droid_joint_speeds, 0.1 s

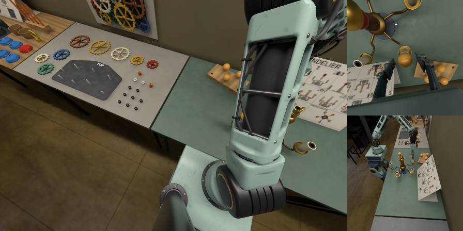R joints -34 40 -61 103 40 62 133, 502 -83 180, -1 0 -100, -10 100 0, 70. Torso joints 368. Base. Camera -24 161 682, 40 18 -90, 42 -91 0

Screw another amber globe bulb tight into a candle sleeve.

[0.28, -0.29, 0.49, 0.07, -0.33, -0.25, -1.78, 0.50, 0.000, 0.000, 0.000, 0.00]
